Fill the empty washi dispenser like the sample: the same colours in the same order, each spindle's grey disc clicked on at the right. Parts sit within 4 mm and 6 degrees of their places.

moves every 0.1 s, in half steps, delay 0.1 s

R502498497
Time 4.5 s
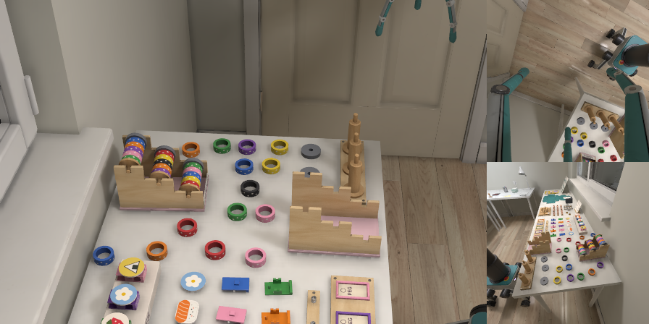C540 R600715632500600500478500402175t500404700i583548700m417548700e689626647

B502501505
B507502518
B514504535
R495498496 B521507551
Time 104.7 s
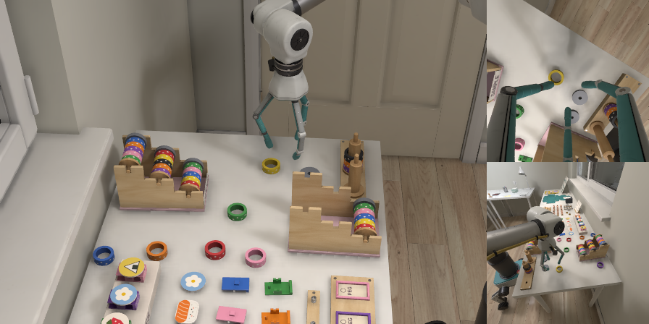C540 R519761576501600499599499487066t500460700i534519699m466520700e586668632

R475550503
R492538501
R498522499
R501510498502502501500
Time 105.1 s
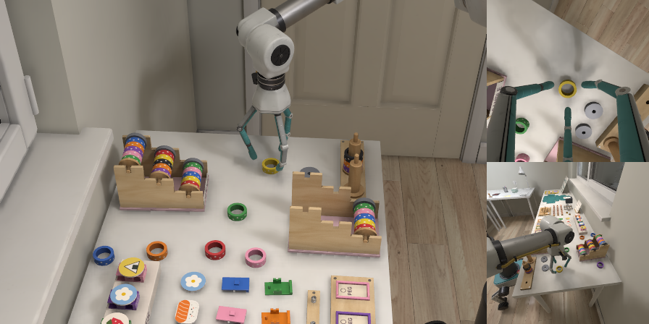C540 R512770578500600499599499487066t500460700i534519699m466520700e581672629

R501500498
hold
hold
R504508498t500503500i498499500m503498500
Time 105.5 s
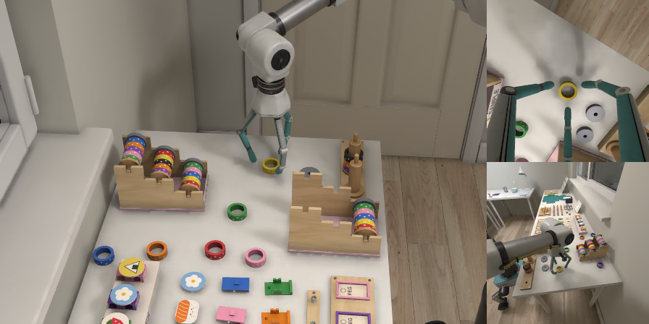C540 R512771578500600500599500486066t500460700i534519699m466520700e580673629

R504520498t500508500i493496500m508496500
R504522498t500512500i490494500m511494500
R503516500t500512500i490494500m511494500
Rt500511500i490495500m505497500
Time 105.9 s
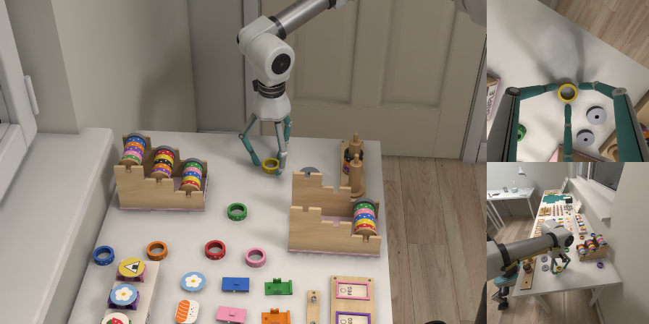C540 R512774578500600500599500486047t500470700i526515699m474515700e580673629

Rt500506499i493496499m508495498
R501496498t500511496i485491495m517490494
R501492498t500518493i476485490m527484489
R501472498t500519493i475485490m527485489
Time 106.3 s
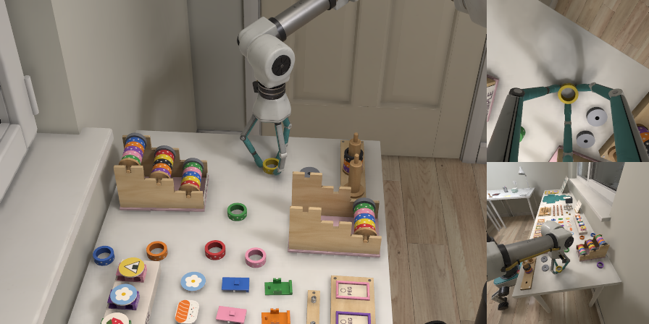C540 R512775578500600500599500486038t500475699i522513699m478513699e580674629

R507448498m526485490
R528420493t500518495
R556404490
R588400484m526486490
